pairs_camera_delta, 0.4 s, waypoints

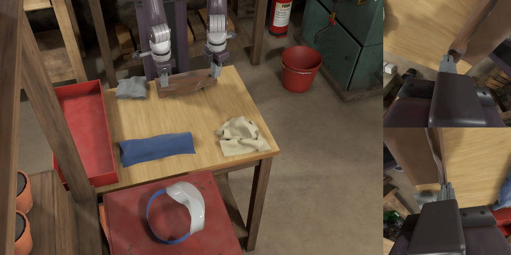R -104 -169 1494, 2 67 75, 25 72 -65, 2. L 94 -208 1520, 3 67 74, -55 -61 57, 2. Base. Camera 1874, -3 -68 -74

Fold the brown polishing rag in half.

R: position x=-3 y=-13 z=+3 rotation rx=-0.3 ry=+0.1 rz=-0.1 grip=-1 | L: position x=-3 y=-13 z=+3 rotation rx=-0.4 ry=-4.8 rz=-5.0 grip=+1 | base forward=+0 left=+0 turn_left=+0.0
